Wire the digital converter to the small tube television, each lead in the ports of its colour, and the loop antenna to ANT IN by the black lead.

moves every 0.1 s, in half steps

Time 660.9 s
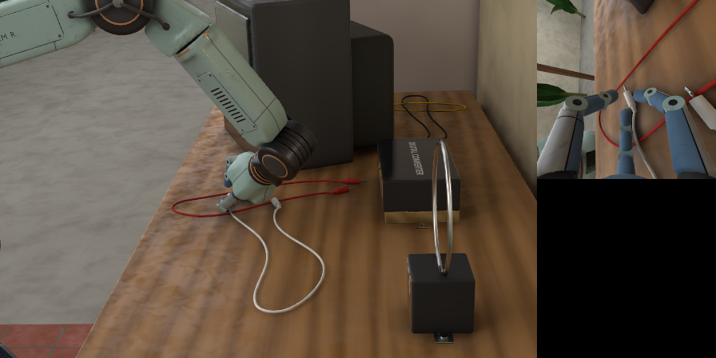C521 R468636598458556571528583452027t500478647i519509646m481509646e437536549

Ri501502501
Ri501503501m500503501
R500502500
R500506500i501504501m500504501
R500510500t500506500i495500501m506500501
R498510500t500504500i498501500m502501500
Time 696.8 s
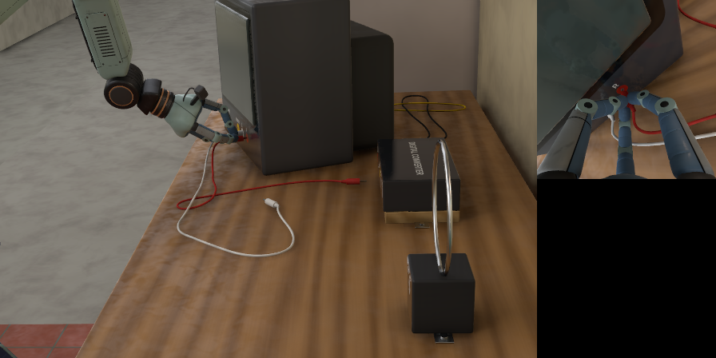C521 R465626657583553517457580458003t500493643i511503645m489503645e400516609

hold
hold
R504500499516500504500
R506500499531500509500
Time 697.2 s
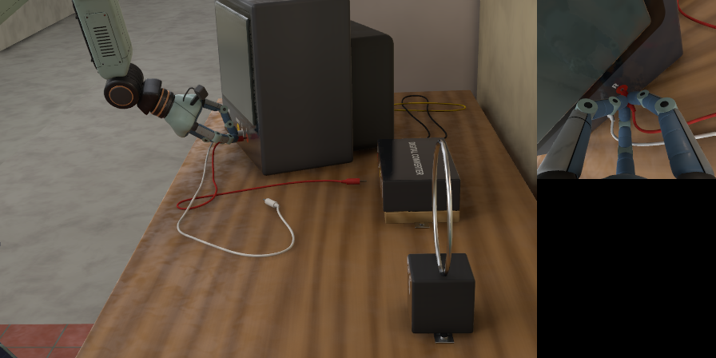C521 R465627657582554518456581461003t500493643i511503645m489503645e400515609

R505500497538500511500
R505500495538500511500
R505500495538500511500
R503502495538500511500
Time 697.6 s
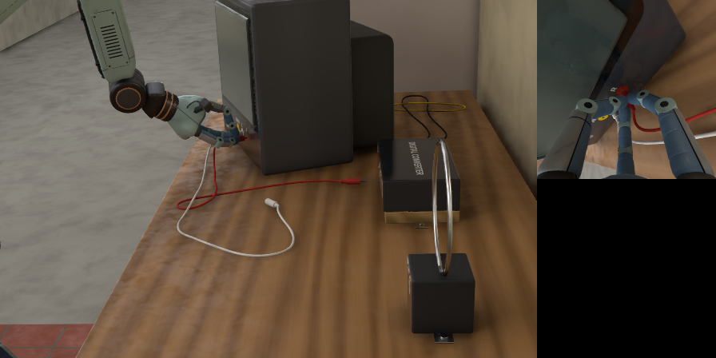C521 R466626657578553533449585484003t500493643i511503645m489503645e404513604

R503502495538500511500
R503502497536498512500
R501502498522498507500
R502500500509500502500m510498495
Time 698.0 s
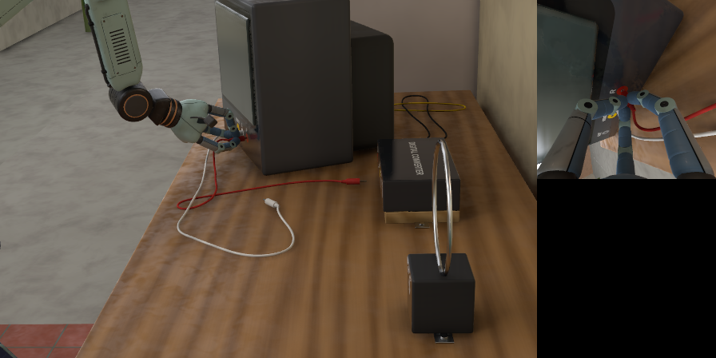C521 R466627656574550545443582504003t500493643i511503645m489503645e408514600

hold
hold
R501500504484500496500
R501500506468500489500
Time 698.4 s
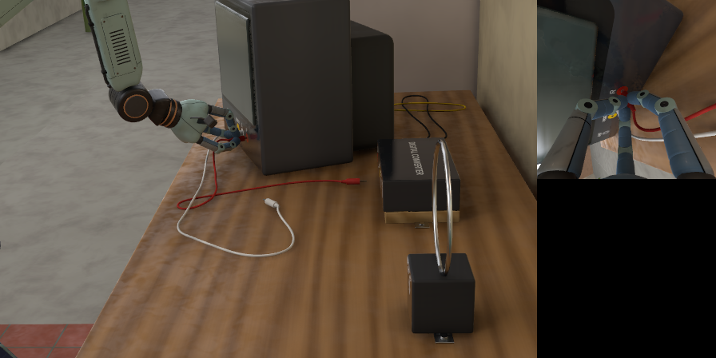C521 R466627656575550543444583501003t500493643i511503645m489503645e407514601

R501498506462500489500
R500500506465500490500i492498496m508499496
R501500504478500493500t500501500i497499499m503499499
Rt500499500i501500500m499500500
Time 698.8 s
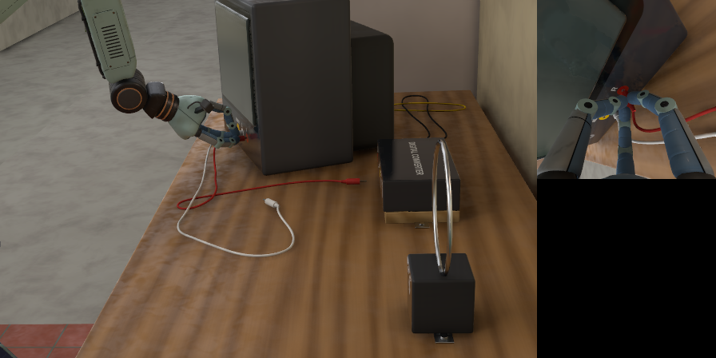C521 R466626657578553532450585482004t500494643i511503646m489503645e404513604

Rt500496500i503501500m497502500
Rt500494500i504503500m496503500
Rt500492501i505505500m495505500
Rt500492503m497505501
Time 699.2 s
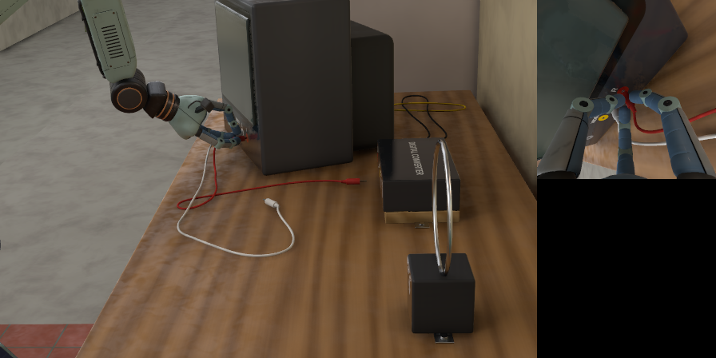C521 R467627657579553531450585481013t500488644i515506646m485506645e404513604

Ri502504501
Rt500494502i502503501m498503501
R500504500502504491500
R500506500504506484500
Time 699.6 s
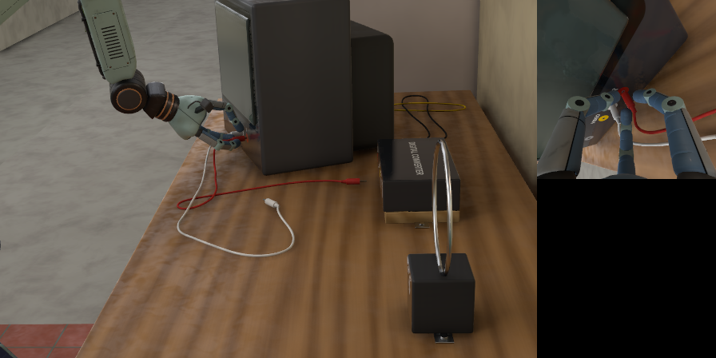C521 R467627657580551531452586482024t500480646i518510646m483510646e404515605

R500510502507508480500
R500510502508510475500
R500508502507508478500
R500506502506506484500
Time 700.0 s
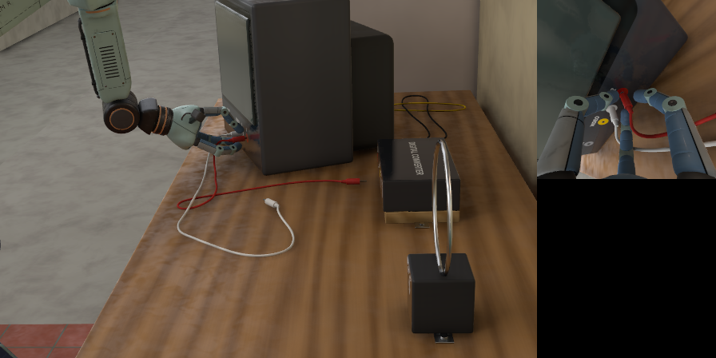C521 R467628657589537528465593489025t500479647i518510647m482510646e404523611

R500504500504504491500
hold
hold
Rt500505500i496498500m504498500
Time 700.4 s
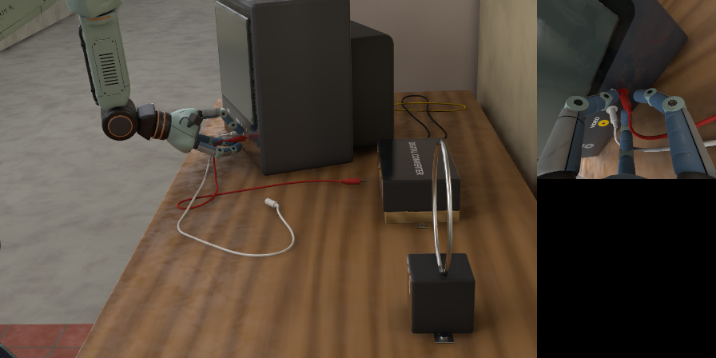C521 R467629657591532527469595492025t500479647i518510647m482510646e404526613

hold
Rt500505500i495498500m504498500
Rt500505500i495498500m504498500
Rt500505500i495498500m504498500
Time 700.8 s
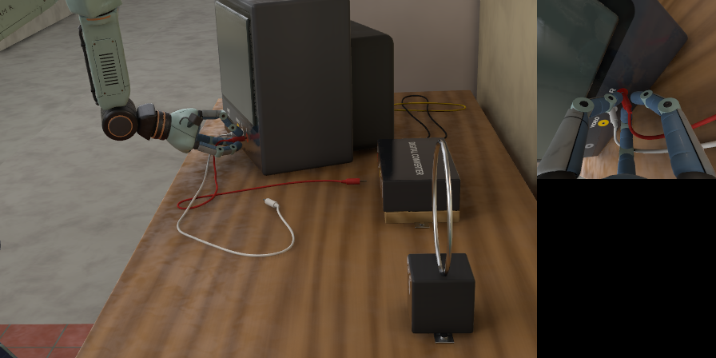C521 R467629657591533527469595492015t500485647i513508647m486508647e404526613

Rt500505500i495497500m504497500
Rt500499500i495497500m504497500
Rt500505498i495496497m505497497
Rt500514493i484491490m516491490
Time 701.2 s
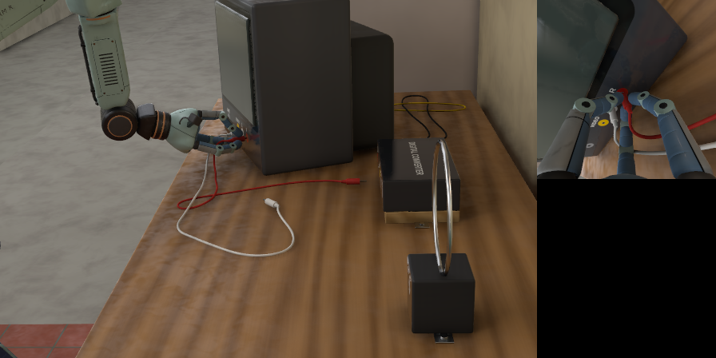C521 R467629657591533527469595492009t500487647i510506647m489506647e404526613

Rt500522488i476486482m524486482
Rt500523486i474485479m526485480
R505500503498500499500t500522487i474485480
R509500504500500500500
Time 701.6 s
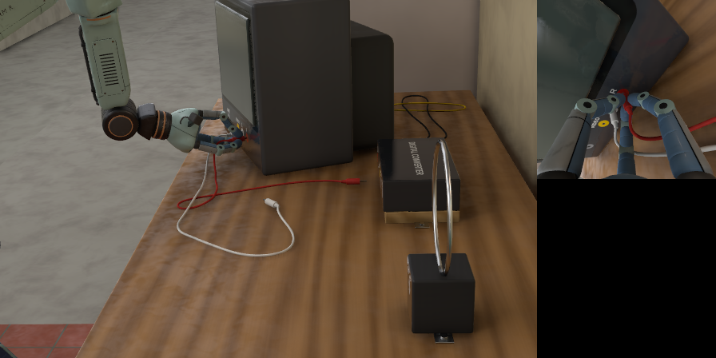C521 R467628657591532527469595491006t500489646i509505646m490506646e404526613

R514500505514498505500
R517500504525498508500
R517500504507500502500
R517502508480500493500
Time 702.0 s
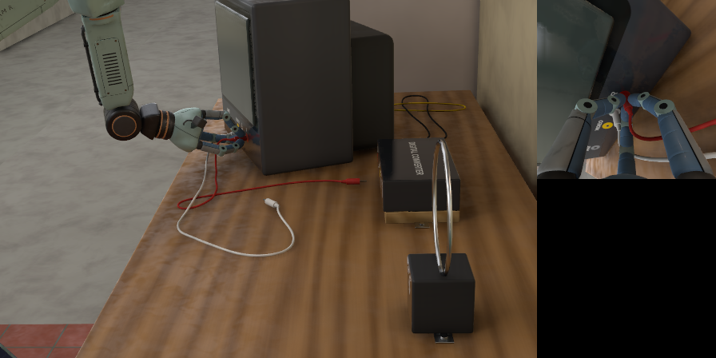C521 R469628658590532529467594496006t500490646i509506646m490506646e405526611

R515502509465500490500
R512500507462500489500
R512502507462500489500
R512502507465500490500
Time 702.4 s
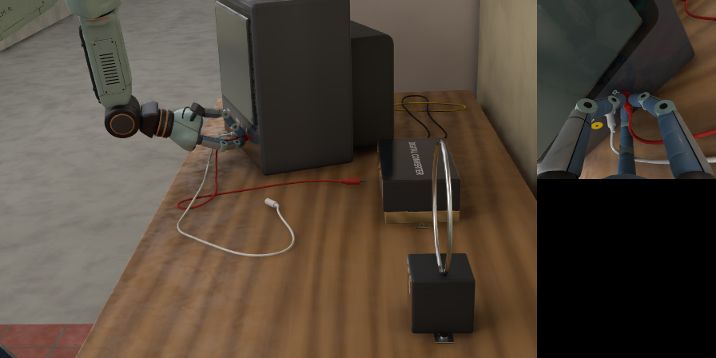C521 R469628658593532520475592470006t500490646i508507646m490506646e403527614

R512502507478500493500
hold
hold
R507502502516500504500
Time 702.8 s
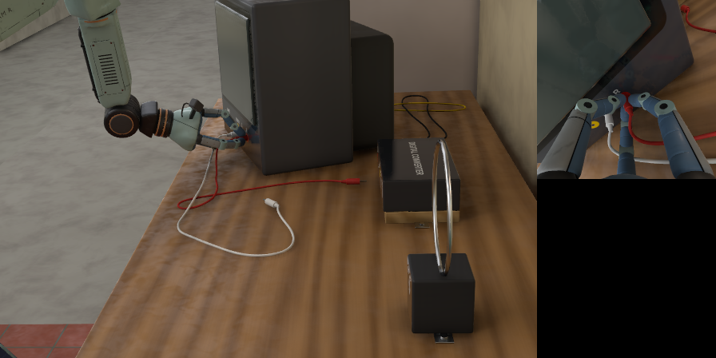C521 R469628658593531519476591466006t500490646i508507646m490506646e402528615

R502502501531500509500
R500502500538500511500
R498502499535500510500t500520488i475484481m525485481
R498502499522500507500t500513492i483489487m519489487
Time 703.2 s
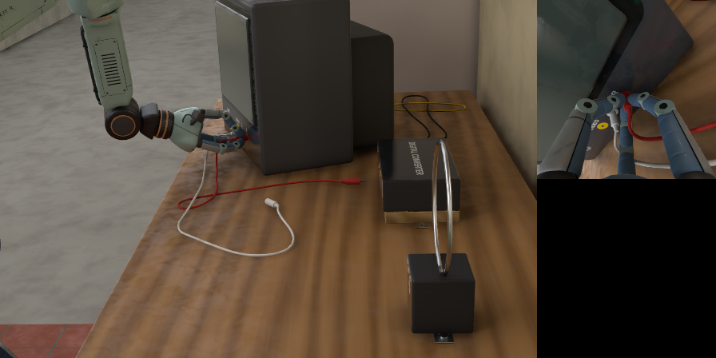C521 R469628658591532526470595489006t500490646i509506646m489506646e404526613

Rt500500498i497497496m504498496
Rt500491500i508504500m494504500
Rt500490501i510505501m492506501
Rt500490501i510506501m492506501
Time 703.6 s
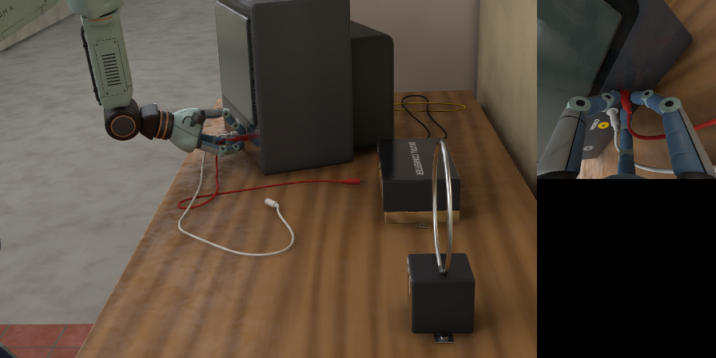C521 R468629658591532527469595490021t500480646i516509646m484509646e404526613

R500498500t500496501i505503501m493505501
Ri501501500
Rt500501500
Rt500501500
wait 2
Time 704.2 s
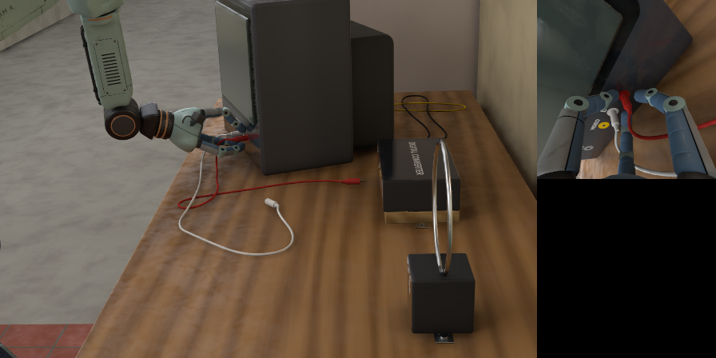C521 R468628658591532527469595490029t500479647i519511647m479512647e404526612

R494484500t500499500
R486466495
R482450486500500502500m501500500
R485448473500500506500m500498500
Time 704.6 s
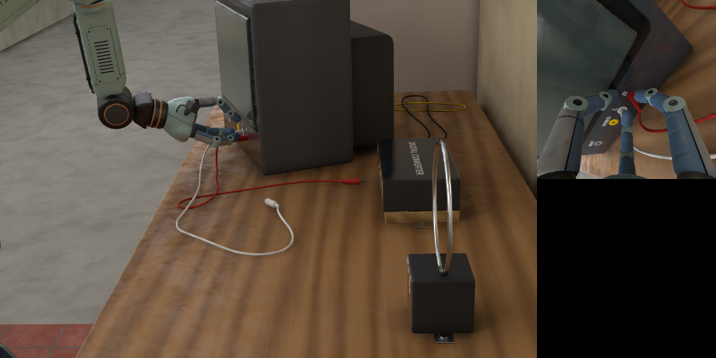C521 R466621656590533527468594490029t500478647i519511647m479513647e402520610

R495460441498500515500m501498500
R508480411498502523500m501498500
R515494397496502526500
R521502396494502526500
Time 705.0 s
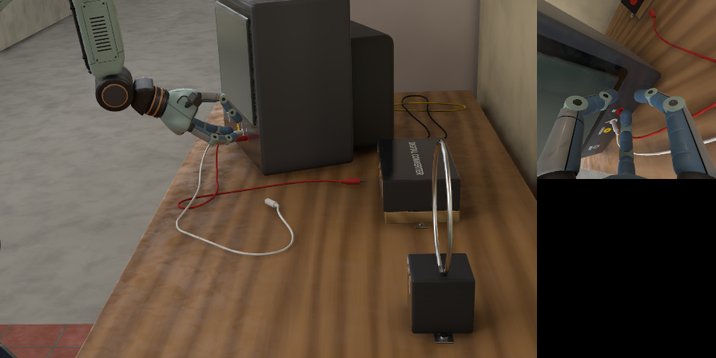C521 R467617637584548526453588488028t500478647i519511647m480511647e403506597

R530506398494502524500
R543508402493502520500
R560510412491502515500
R574512427492502508500
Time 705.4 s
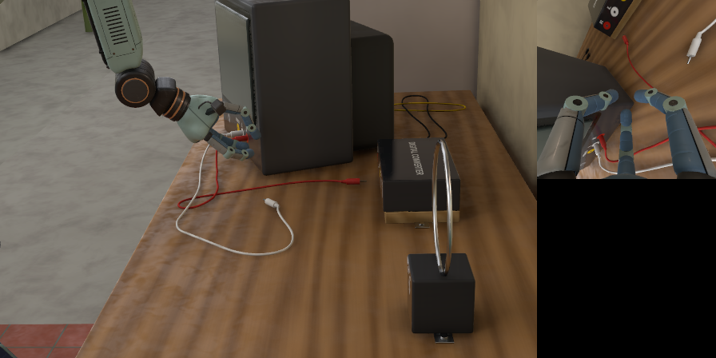C521 R478619617577560522442580484028t500478647i519511647m480511647e409500582

R585516445492504502500
R595524459496506499500
R598530479501506496500
R595534492502508493500
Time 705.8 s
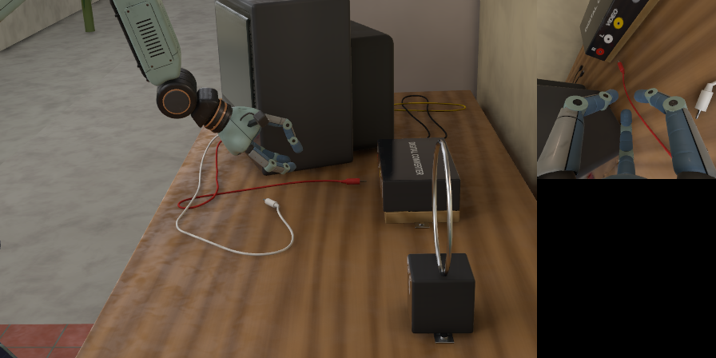C521 R499625609578559518443580485028t500478647i519511647m480511647e418507576

R577532503504508493500
R552526510504506493500
R527516508503504495500
hold
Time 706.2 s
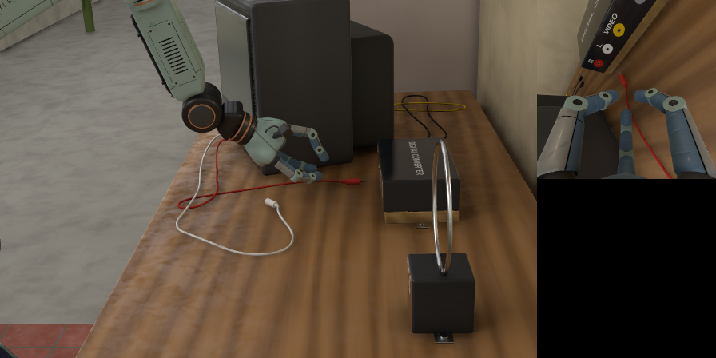C521 R508630610581556516445583489028t500478647i519511647m480511647e424517578

hold
hold
R524502506500502500500
R549506512500506500500
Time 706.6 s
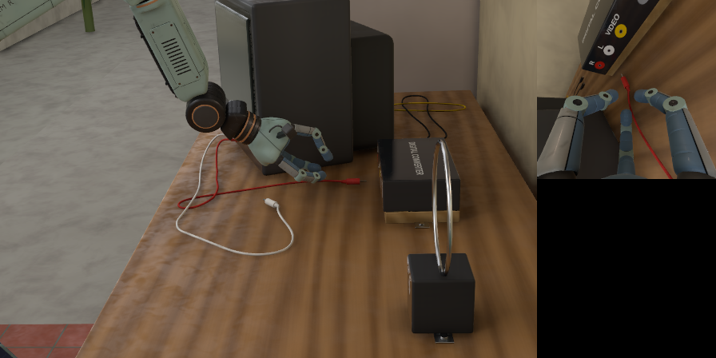C521 R512630611581556515445583490028t500478647i519511647m480511647e424518578

R562510515500508500500
R560512516502508500500
R542516510
R524520504500502498500
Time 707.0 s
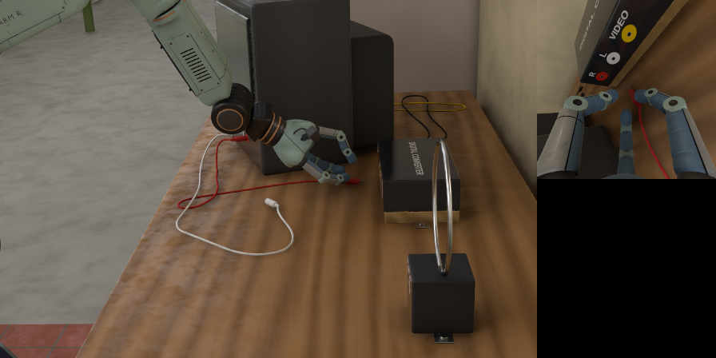C521 R522633614582556511444583493028t500478647i519511647m480511647e427526580

R509522502
R502522501
R500514500
Ri501500500
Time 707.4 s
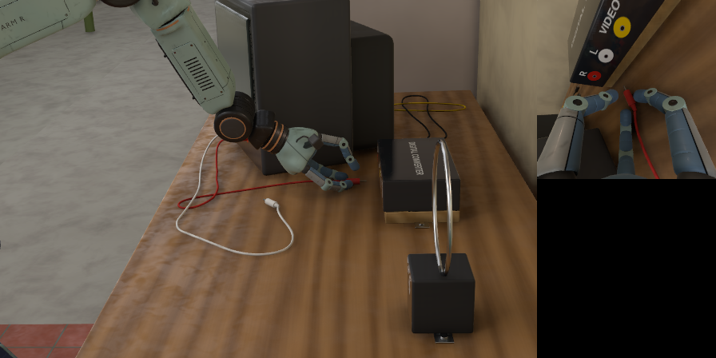C521 R523636614582555511445583493027t500478647i518510646m480510647e429530581

hold
Ri501502501m501502500
R500502500
R500506500m501503500
R500510500t500507500i496499501m506499501
R500510500t500504500i498501500m503501500
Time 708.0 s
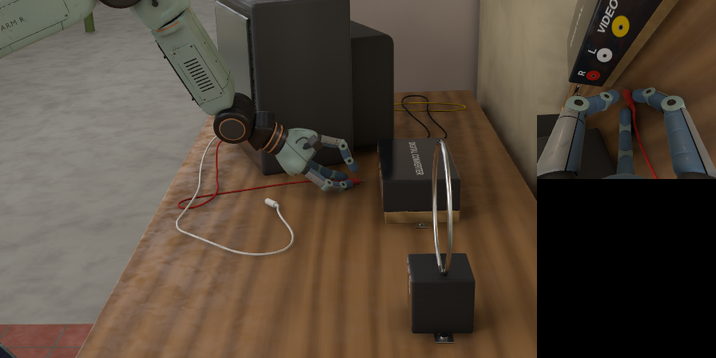C521 R523637614583555511445583493022t500481647i517507646m483507646e429531581

Rt500505498i493499498m507499498
Rt500508496i488496495m511497495
Rt500509496i488496495m512496495
Rm508497497
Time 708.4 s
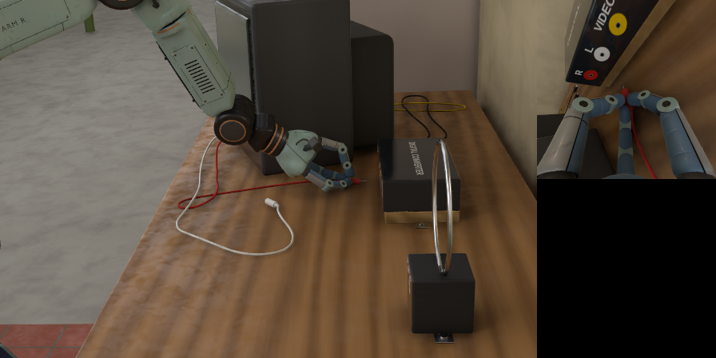C521 R523638614582556511445583493006t500490643i510503644m489504644e429531581

hold
hold
Rt500498502i497501500m503501500
hold
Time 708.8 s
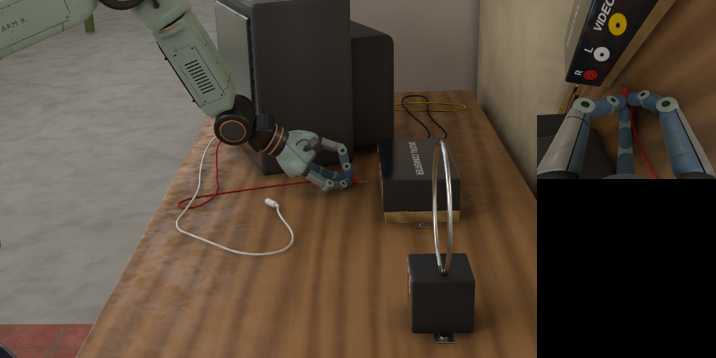C521 R523638614582556511445583493006t500490644i511503644m489504644e429531581

Ri496501499m504501499
Ri496500499
R502502501i495500498m505500498
Rt500502499i494499498m506499498
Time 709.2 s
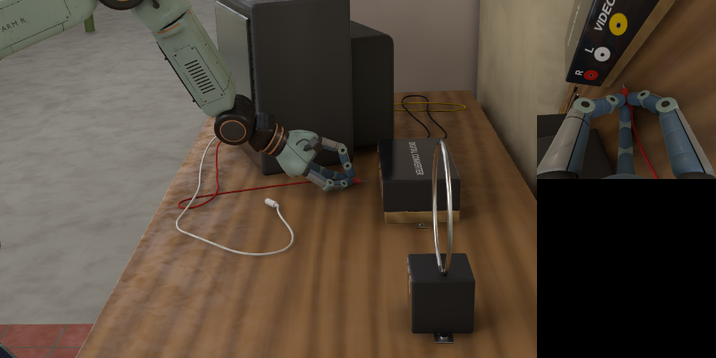C521 R523638614582555511445583493007t500489645i511503644m489504645e429531581

R500502500
Ri495500498
Rt500502500i493499498m507499498
Rt500502499i492499497m508499497
Rt500503499i491498496m509498496
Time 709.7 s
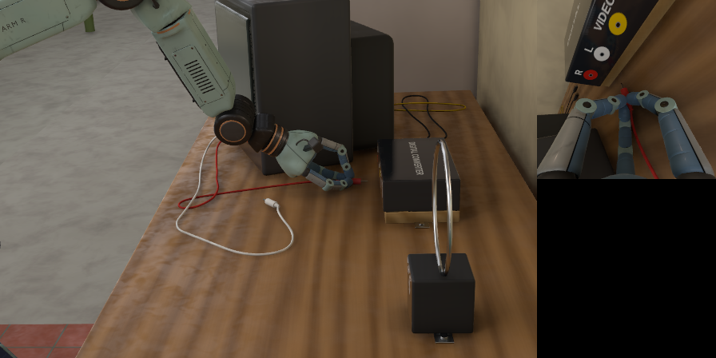C521 R523638614582555511445583493004t500492644i510503645m489503645e429531581

Rt500501500i493499497m507499497
Rt500502500i492499497m508498497
R502496500t500500501i495500498m506500498
R500490500i494500498
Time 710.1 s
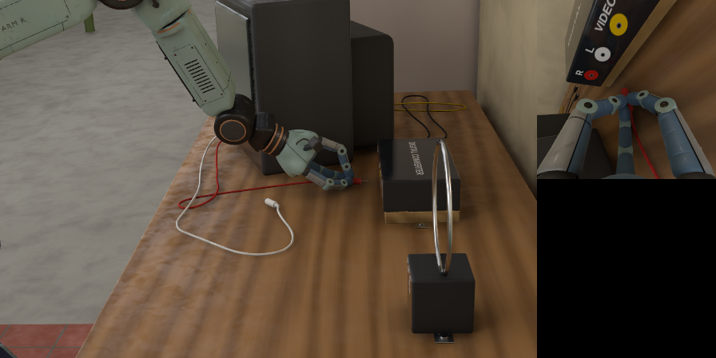C521 R523638614582556511445583493004t500492644i510503645m489503645e429531581

R500482500t500501500i493499498
R500476500t500502499i492499497m508498497
R500472500t500503498i491498496m509497496
R500468502t500503498i490497495m510496495
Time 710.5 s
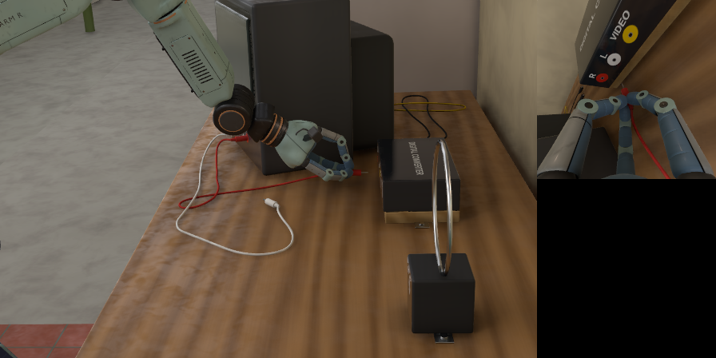C521 R523633614583555511445583493003t500493644i510503645m489504646e428527581

R500470500t500504498i489497494m511496494
R500470500t500502499i490497495m510497495
R500482500t500500501i493499497m507499497
hold
